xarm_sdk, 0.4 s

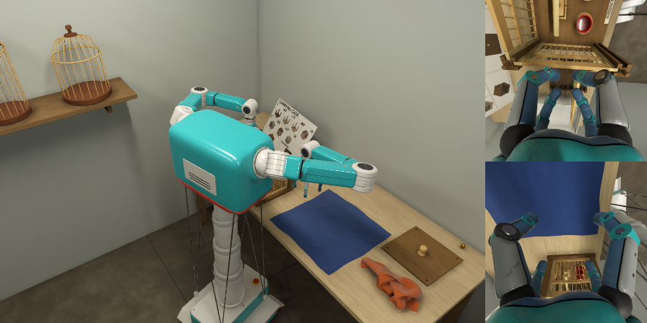R 287 -269 235, 1 -1 -100, -43 90 -1, 100, tips 0 -57 123, 56 0 123, 0 56 123, -56 0 123. L 403 178 249, 2 1 -100, -84 -55 -2, 27, tips 0 21 123, 20 0 123, 0 -20 123, -21 0 123. Base. Camera -884 -936 1353, 60 55 -59, 66 -75 -2
right.set_servo_cartesian([286.9, -269.0, 235.0, -179.4, 0.4, -154.8])
right.set_gripper_position(671)
right.move_thumb(0.0, -56.7, 122.9)
right.move_index(56.3, 0.0, 123.3)
right.move_middle(0.0, 56.3, 123.5)
right.move_ring(-56.2, 0.0, 123.2)
left.set_servo_cartesian([403.1, 177.6, 248.6, -178.7, -0.5, -56.8])
left.set_gripper_position(185)
left.move_thumb(0.0, 20.7, 122.6)
left.move_index(20.4, 0.0, 122.9)
left.move_middle(0.0, -20.1, 122.7)
left.move_ring(-20.8, 0.0, 122.8)
base.move(0.0, 0.0, 0.0)

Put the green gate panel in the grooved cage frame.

right.set_servo_cartesian([286.9, -268.7, 235.0, -179.4, 0.3, -154.8])
right.set_gripper_position(673)
right.move_thumb(0.0, -56.9, 122.9)
right.move_index(56.7, 0.0, 123.3)
right.move_middle(0.0, 56.6, 123.5)
right.move_ring(-56.3, 0.0, 122.9)
left.set_servo_cartesian([404.4, 200.2, 249.9, -178.9, -0.4, -42.9])
left.set_gripper_position(183)
left.move_thumb(0.0, 20.8, 122.6)
left.move_index(20.2, 0.0, 122.8)
left.move_middle(0.0, -20.2, 122.6)
left.move_ring(-20.9, 0.0, 122.8)
base.move(0.1, 0.0, 0.0)
